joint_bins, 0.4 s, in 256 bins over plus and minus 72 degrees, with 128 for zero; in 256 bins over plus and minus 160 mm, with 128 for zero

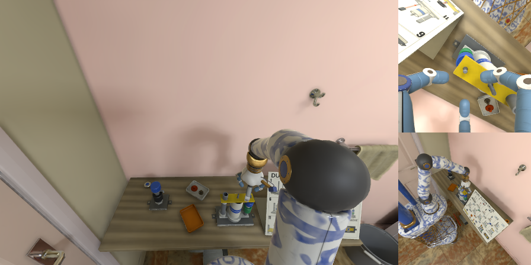R joints 10 13 -1 117 -1 50 -105, 436 -78 184, 0 -2 -100, -9 100 -2, 54, tips 0 -35 136, 31 17 136, -30 18 136. Torso joints 532. Base. Camera 28 150 776, 83 -1 -55, -2 -100 0

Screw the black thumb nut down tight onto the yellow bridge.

126 145 135 99 126 141 111 97 128 128 128 128 128 128 128 128 128 128 128 128 128
